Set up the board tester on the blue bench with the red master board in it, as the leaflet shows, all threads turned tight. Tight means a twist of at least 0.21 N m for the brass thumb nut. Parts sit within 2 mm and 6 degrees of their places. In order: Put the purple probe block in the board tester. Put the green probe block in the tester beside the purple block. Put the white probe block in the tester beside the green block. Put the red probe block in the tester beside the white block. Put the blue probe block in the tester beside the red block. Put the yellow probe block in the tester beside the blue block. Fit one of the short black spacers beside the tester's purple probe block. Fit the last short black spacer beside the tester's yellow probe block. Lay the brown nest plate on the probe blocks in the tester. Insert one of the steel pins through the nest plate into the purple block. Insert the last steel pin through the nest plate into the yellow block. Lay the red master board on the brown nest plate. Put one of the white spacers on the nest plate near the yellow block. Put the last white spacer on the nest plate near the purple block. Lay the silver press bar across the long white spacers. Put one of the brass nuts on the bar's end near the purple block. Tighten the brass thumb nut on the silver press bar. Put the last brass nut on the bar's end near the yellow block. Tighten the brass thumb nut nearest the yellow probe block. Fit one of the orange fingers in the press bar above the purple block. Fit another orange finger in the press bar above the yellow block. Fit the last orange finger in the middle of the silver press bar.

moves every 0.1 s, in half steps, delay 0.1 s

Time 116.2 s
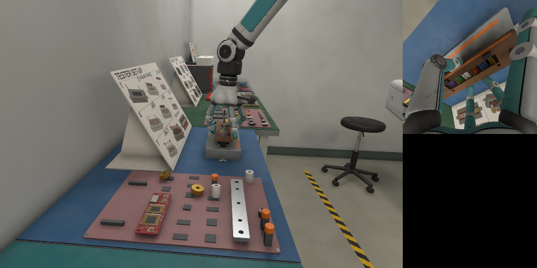C519 R520566457494600500401494509057t500464648i613463629m521530649r480530649l388463629e585431420

hold
R502498501t500501499m497494498r502494498
Rt500494502m502501501r498501501
Rt500478504m513517503r487516503
Rt500463502m522530502r478529502
Rt500456497m528538497r472538497
Rt500471496m520528495r479529495
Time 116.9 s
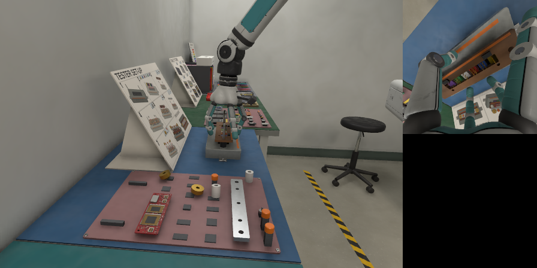C519 R520566458494600500401494509096t500441652i613463629m532545652r468544652l388463629e585431420

Rt500484496
Rt500493497m504506497
hold
R501498498t500505499m500500499r500499499
R502496494t500511501m497496500r503496500
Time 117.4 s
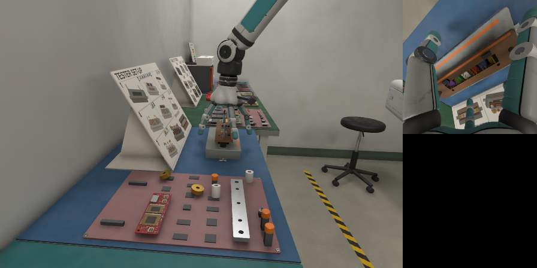C519 R520566458494600500401494509158t500409646i613463629m552572647r447573647l388463629e585431420

R501492490t500513501m495494500r505493500
R499490489t500511500m494492500r506492500
R500490487m494492500r506492500
R500490487t500505500m494492500r506492500
R499492486500502500500t500504500m494491500r506492500
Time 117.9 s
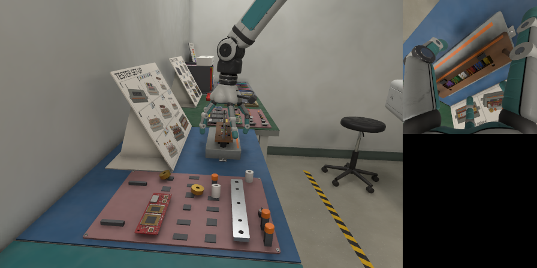C519 R520565455494600500401494509137t500425647i613463629m545563647r455563647l388463629e585430418

R500494479498506499500t500505500m494491500r506492500
R499496470498508499500t500506500m494491500r506492500
R497496466498510499500t500507500m493491500r506492500
R496496465498510499500t500507500m493491500r506491500
R496496468498510499500t500507500m493491500r506491500
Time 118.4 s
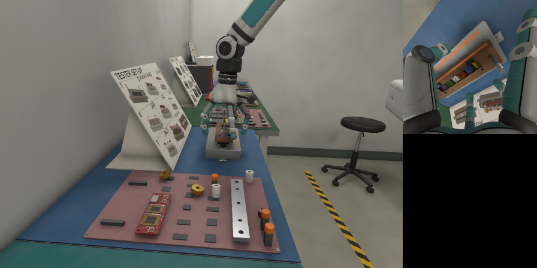C519 R519564448495600500401495516108t500435647i613463629m535548647r464549647l388463629e585428414

R497496466497510497500t500507500m493491500r506491500
R497498463497512497500t500508500m493490499r507491500
R496498462498512499500t500508500m493490495r507491496
R497498461498512499500t500509500m493490491r507490492
R497498461498512496500t500510500m494491488r507491489
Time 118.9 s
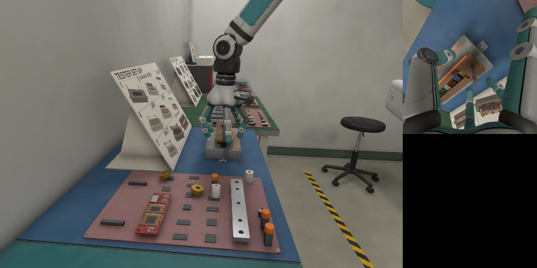C519 R517564438497600499403498526076t500447647i613463629m524534644r474535645l388463629e584427410

R497498461498512496500t500511496m494492490r506491489
R494498461497512497500t500511492m494492495r506492493
R496498459498512499500t500511489m494491498r506492497
R497500461498512499500t500510490m494491500r506492499
R497498461497512497500t500510494m497495500r506491500
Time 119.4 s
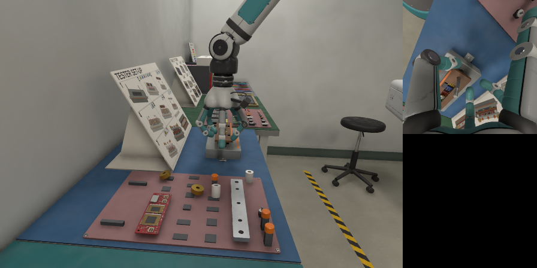C519 R516564426500600498407501537042t500465637i613463629m515520633r484522633l388463629e583427405

R496498462497512497500t500509497m497496500r503495500
R497498461498512499500t500507499r503496500
R497500461500512497500t500505499m498498499
R497498461498512496500t500505500
R496500462497512497500t500506500m499499500
